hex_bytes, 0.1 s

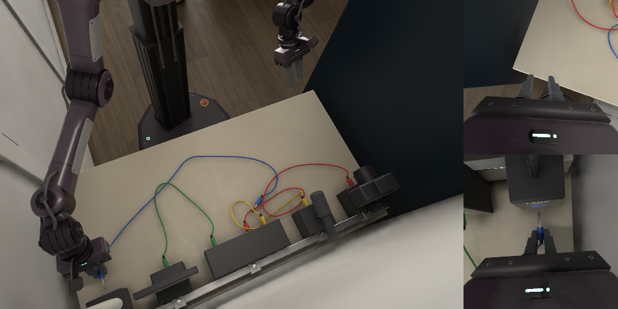R -281 919 28, 14 94 -32, -92 0 -40, 12. L 278 869 632, 32 86 -39, -78 0 -63, 30. Base. Camera 975, 7 92 37, 100 -8 0

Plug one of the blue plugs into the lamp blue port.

82F7FE80E800800800FF2800800800800800800BA1800800800
